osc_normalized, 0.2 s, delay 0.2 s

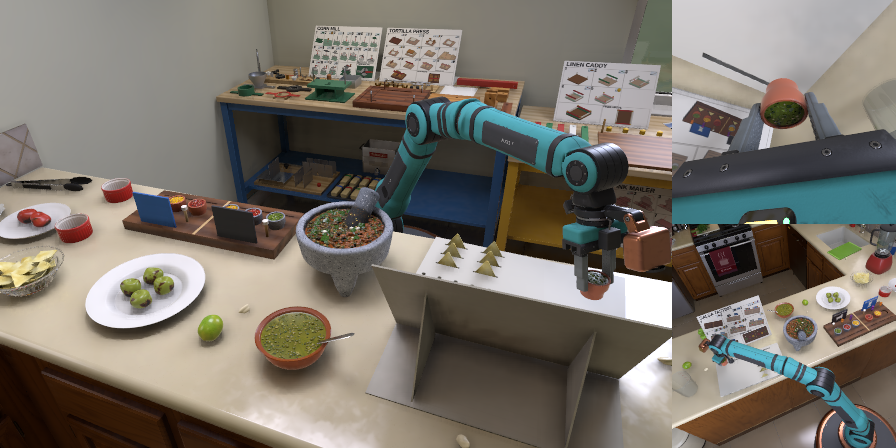R 433 827 112, 14 27 -95, -88 47 0, 51. Base. Camera 1301 984 738, -60 -59 -54, -68 73 -5

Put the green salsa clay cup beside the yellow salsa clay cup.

[0.111, -0.270, 0.078, 0.000, 0.000, 0.000, 0.26, 0.000, 0.000, 0.000]
